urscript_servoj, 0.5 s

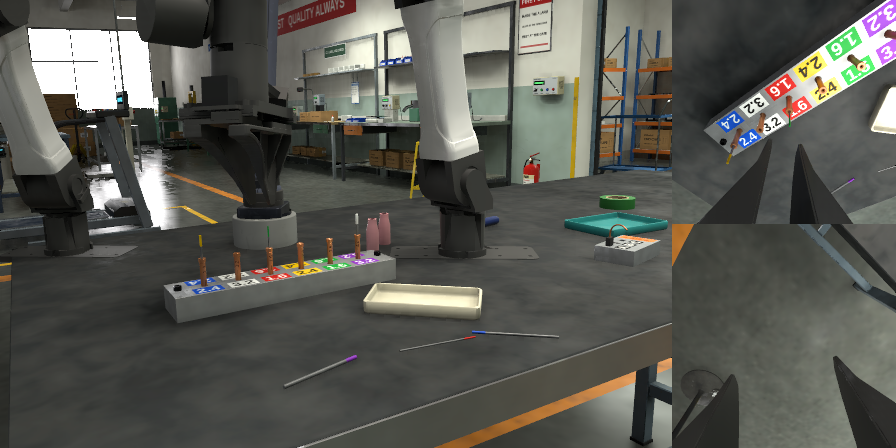R joints 1 22 78 79 92 3, 393 -297 123, 3 -4 -100, 3 100 -4, 75. L joints 47 10 94 71 95 35, 261 72 117, 12 -1 -99, 19 98 1, 20. Camera 868 246 208, -97 -15 -20, -14 99 -3
servoj([0.0242, 0.3806, 1.3585, 1.3742, 1.6126, 0.0545]) # right
rq_move(0) # right
servoj([0.8119, 0.1702, 1.6416, 1.2388, 1.6532, 0.6153]) # left
rq_move(188) # left

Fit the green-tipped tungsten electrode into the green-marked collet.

servoj([0.7798, 0.1947, 1.7219, 1.1810, 1.6098, 0.6412]) # left
